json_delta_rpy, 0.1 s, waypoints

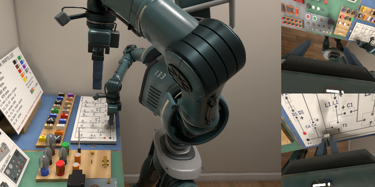R 250 -248 66, 0 0 -100, 0 -100 0, 15. L 313 162 502, 0 0 -100, 0 -100 0, 110. Base. Camera 299 684 724, -17 -87 -45, -98 13 13

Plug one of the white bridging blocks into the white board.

{"right": {"position": {"x": 0.2, "y": 1.4, "z": -14.7}, "rotation": {"roll": 0.3, "pitch": 0.3, "yaw": 0.4}, "grip": 0.00}, "base": {"forward": 0.2, "left": 0.3, "turn_left": -0.1}}
